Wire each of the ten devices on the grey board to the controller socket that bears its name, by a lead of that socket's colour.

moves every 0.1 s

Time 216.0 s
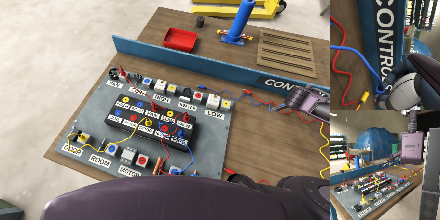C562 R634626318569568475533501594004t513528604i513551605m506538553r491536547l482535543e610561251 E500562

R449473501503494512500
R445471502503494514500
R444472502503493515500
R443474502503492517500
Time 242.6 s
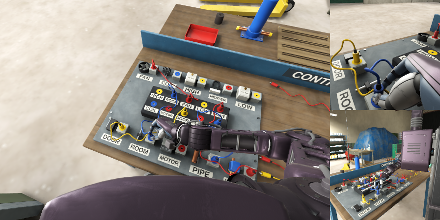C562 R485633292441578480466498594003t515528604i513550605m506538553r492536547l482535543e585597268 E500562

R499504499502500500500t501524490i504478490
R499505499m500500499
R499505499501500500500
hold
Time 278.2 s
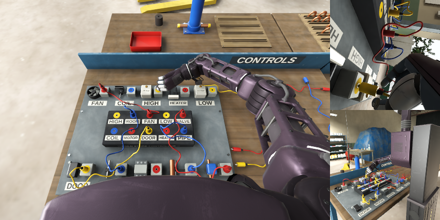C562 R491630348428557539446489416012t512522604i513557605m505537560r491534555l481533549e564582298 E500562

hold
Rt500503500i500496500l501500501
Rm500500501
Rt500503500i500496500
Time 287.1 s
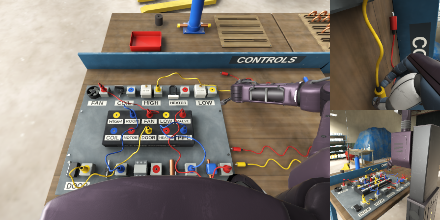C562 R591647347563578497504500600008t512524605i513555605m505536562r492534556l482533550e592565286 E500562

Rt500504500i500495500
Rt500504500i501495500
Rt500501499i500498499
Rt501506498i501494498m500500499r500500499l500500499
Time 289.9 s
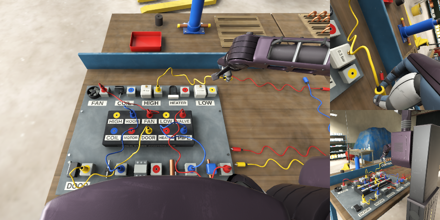C562 R551608338536593490477519595004t512527604i513551605m506538553r491535547l482535543e596543284 E500562

R431499485485485521500
R431500486485485522500e483502518
R431500486485485523500e481504519
R431500486485484524500e479510520
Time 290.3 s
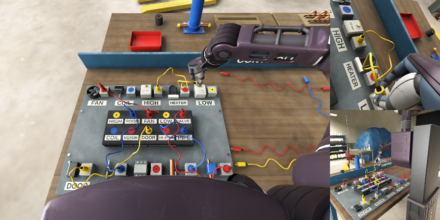C562 R522608332510596475450526583004t512527604i513551605m506538553r491535547l482535543e589544292 E500562

R430501485484484524500e475515521
R431502486485484523500
R430501486485485523500
R430501486485485522500
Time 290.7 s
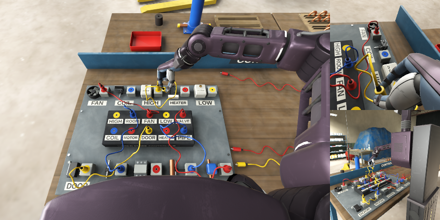C562 R493607326488588455425522563004t512527604i513551605m506538553r491535547l482535543e577552301 E500562

R430503486486486521500
R431505486488487519500
R434511486489489518500e450538509
R438518487490490516500
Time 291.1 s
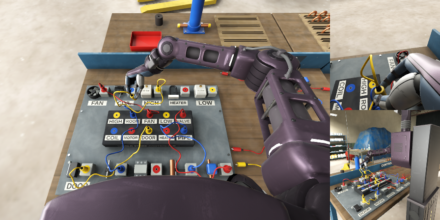C562 R466610320477574437411510545004t512527604i513551605m506538553r491535547l482535543e558566307 E500562

R448526489492492513500t503512497r500501500
R456533490493494510500
R469535492495496507500
R479531494498498504500
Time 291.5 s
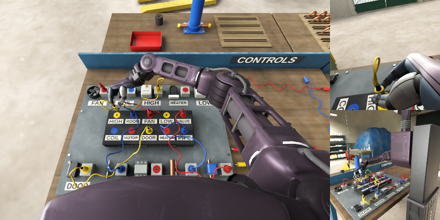C562 R450622317473565428407501536004t514527605i513551605m506538553r491536547l482535543e539582304 E500562

R488523496t500511496
R494514498500500500500
R498506499500500500500
hold
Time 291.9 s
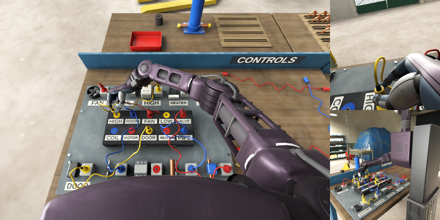C562 R448628316473564428407501535004t514527604i513551605m506538553r491536547l482535543e533586302 E500562

hold
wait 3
R500500500
hold
R500500499
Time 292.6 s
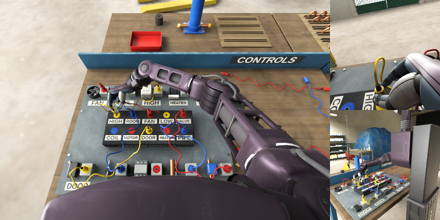C562 R448628316473564428407501536004t514527604i513551605m506538553r491536547l482535543e533586302 E500562

hold
hold
R500502499497500504500
R500503498495500508500
R500502498496500507500
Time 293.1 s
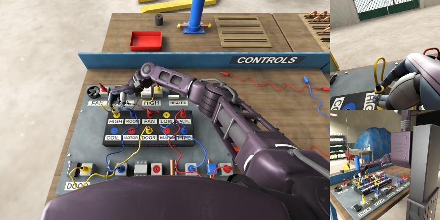C562 R448628316469559426407496536004t514527604i513551605m506538553r491536547l482535543e533588300 E500562

R499501499498500503500
R499501499
R499502499
R500503499
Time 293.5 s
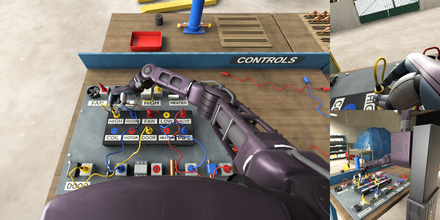C562 R448629316468558425407495536004t514527604i513551605m506538553r491536547l482535543e532589300 E500562

R499503499
R499503499
R500503499501500501500
R500503499
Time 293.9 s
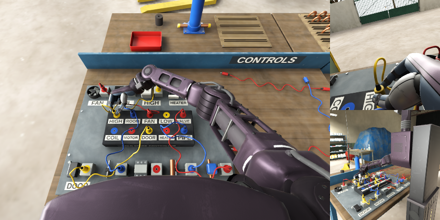C562 R448630316468558425407494536004t514528604i513551605m506538553r491536547l482535543e531590299 E500562

hold
hold
hold
Rt499514495i502486495
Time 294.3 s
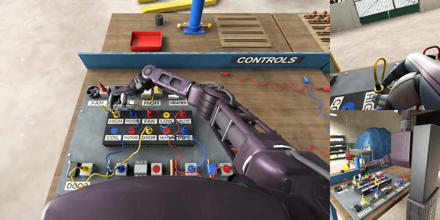C562 R448630316467558425407494536004t515528604i513551605m506538553r491536547l482535543e531590299 E500562

R501502500500500501500t501521492i504479491
R501503500501500502500t501522491
R501505499501500502500i504478490
R501506499
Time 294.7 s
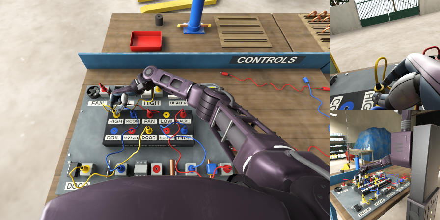C562 R448631316466558426407491536003t516529604i514551605m506538553r491536547l482535543e531591299 E500562

R500506499501500501500
R500505499
R500505499
hold
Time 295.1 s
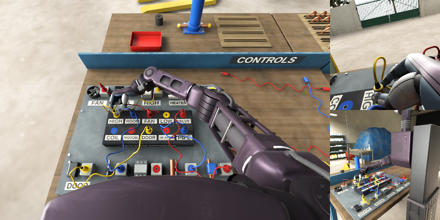C562 R448631316465558426407490536003t517529604i515551605m506538553r491536547l482535543e531592298 E500562

hold
R500501499
R500499499500500500500t498515495i502484494m500500502r500500501l500500501
Rt497503499i500496498m500500505r500498503l500499503
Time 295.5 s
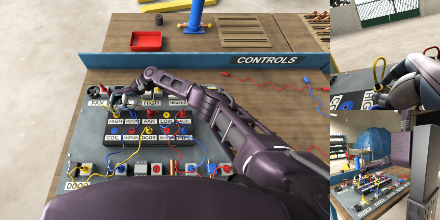C562 R448631316465558426407490535003t516528604i515551605m506538554r491536548l482535543e532591298 E500562

R499499499501500499500t497494500i499505500m500498507r500498507l501498504e502496503
R499495501504501495500t497494500i497506500m500499507l501498505e506489507
R500492503507501491500t497494500i498506500e509483511
R500491503508501489500t498495500i499503500m499501503l500499502
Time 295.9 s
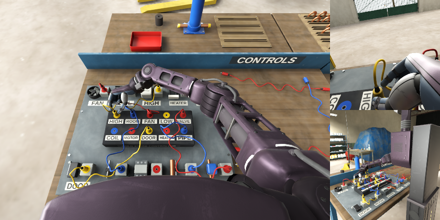C562 R448629317470565430407495536012t513522604i513557605m506536561r491534554l482533549e534588301 E500562

R500492502507500490500i499500500r500500501l500500501
R499494501505500495500i500499500r500500501l500500501
R499497500502500498500
Rt500501500
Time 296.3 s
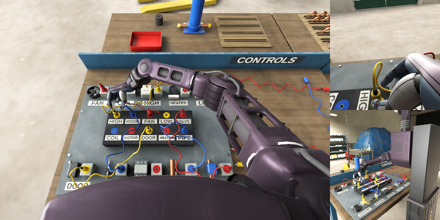C562 R449628318475571434407500536014t512520604i513557605m505537562r491534555l482533550e535583304 E500562

R500500499
Rt501502500
R498499495
R497499492t501504500i500496500
R497499493
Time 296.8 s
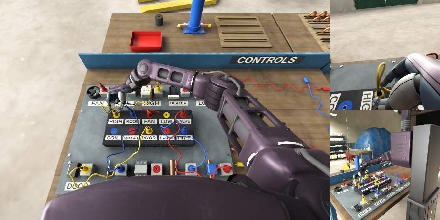C562 R448627316475571434407500536010t513523604i513555605m505537562r491534555l482533550e536583303 E500562

Rt500503500i500496500
Rt500503500i500495500
Ri500495500
R500500499t499503500i500495500
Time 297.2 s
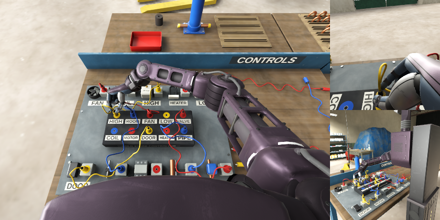C562 R448627316475571434407500536004t513526604i513550605m505537562r491534555l482533550e536583303 E500562

Rt500503500i501495500
Rt500503500i501495500
Rt500503501i501495500
Rt500501500i500497499
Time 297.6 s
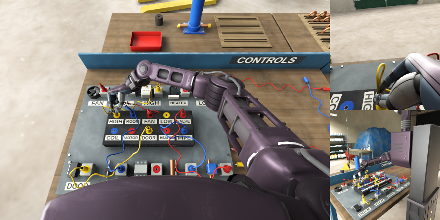C562 R448627316475571434407500536000t513528605i514546606m505537562r491534555l482533550e536583303 E500562

Rt501505498i501494497m501500498r500500499l500500499
Ri501494497m501500497r500500497l500500498
Rt501511497i501494498l501500498
R499501500t500509498m500500497l501500498
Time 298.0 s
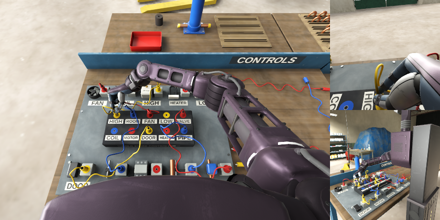C562 R448627316475571434407500536000t513527605i514542605m506537560r492534553l482533548e536583303 E500562

R498502500r500500498l501501498
Rt501510498i501494498m500500498r500501498
Rt500511498i501493498m500500498
R499502499t500512497i501492497m500500498r500501498l500500499
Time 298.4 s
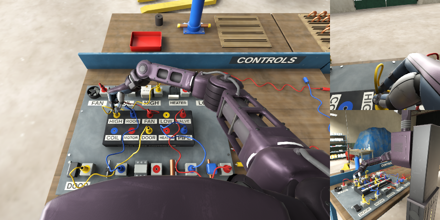C562 R447627316475570434407500536000t513527605i514542605m506537557r492535551l482534546e535583304 E500562

Rt500514496i501491496m500500497l500500498
Rt500514496i501489496r500500498
Rt500515495i502487495m500500498r500501498
R498505499m500501498l500501499
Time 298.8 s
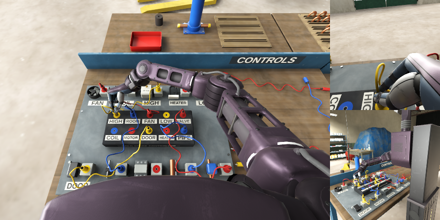C562 R447627316474570434407500536000t513529605i514543606m506537554r492535549l482534544e535583304 E500562

R497508500r500501498l500501499
R498511500
R500513500
hold
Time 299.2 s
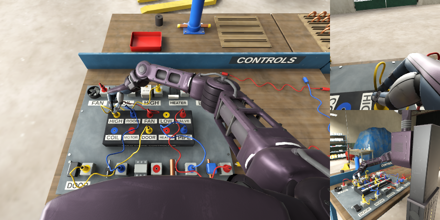C562 R446629317474570434407499536000t517529605i514543605m506538553r492536547l482535543e533584304 E500562

hold
R503512499
R504513500
hold
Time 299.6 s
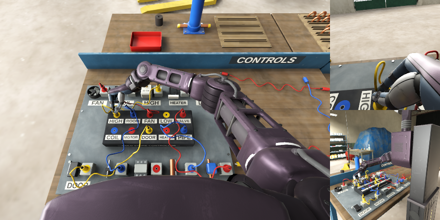C562 R447629317474570434407499536000t517529605i514543605m506538553r492536547l482535543e534585303 E500562

hold
hold
R500504498i502488495
R500498500500500500500t497509497i501494498m500499502r500500501l500500501
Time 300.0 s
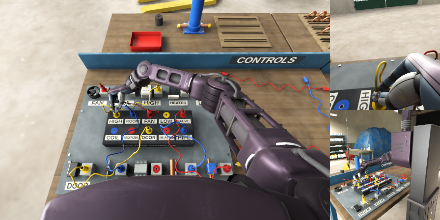C562 R447629317474570434407500536000t516529605i516544606m506538553r492536547l482535543e534585303 E500562

R499497500t497498499i499506500m500498506r500499505l501499503
R499496500t497491500i498513500m500500506l501498506
R501490504t498490500i498516499m500500505r500498506
R503483509t499491500i498513499m500500505r500499504
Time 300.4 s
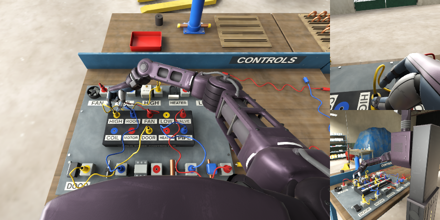C562 R448626319474570434407499536013t513521605i514556605m506537559r492534553l483533549e535584303 E500562

R505474513t499496500i498506500
R505467513t500499500i499501500l500500501
R505462513r500500501e506476511
R505464511
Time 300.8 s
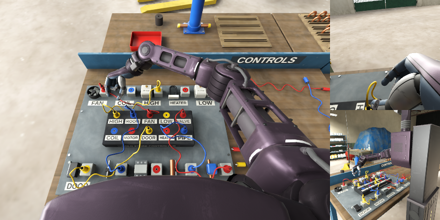C562 R450613324474570434407499536016t512519605i513559605m506536562r492534555l482533550e537576307 E500562

R503471509
R502479506
R501489503
hold
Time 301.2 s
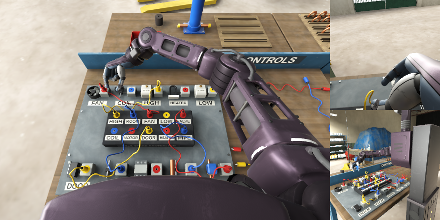C562 R452605327474570434407499536016t512519605i513559605m506536563r492534556l482533550e538571309 E500562

R499500499
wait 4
R499500498
hold
hold
hold
